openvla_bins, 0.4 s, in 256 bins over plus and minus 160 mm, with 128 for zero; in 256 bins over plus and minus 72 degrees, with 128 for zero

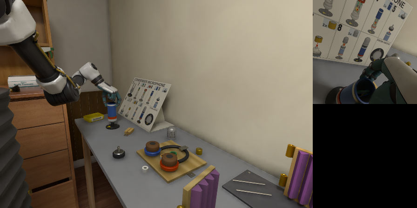R -261 3 984, -2 96 27, 99 -1 12, 42, tips 14 18 124, 24 75 125, 5 75 125, -10 43 56, -22 42 51. Base. Camera 402, 2 -97 -26

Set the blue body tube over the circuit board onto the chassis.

128 128 128 127 176 140 73 129 129 127 128 128 128 128 128 128 128 128 128 128 128 128 128 128 128
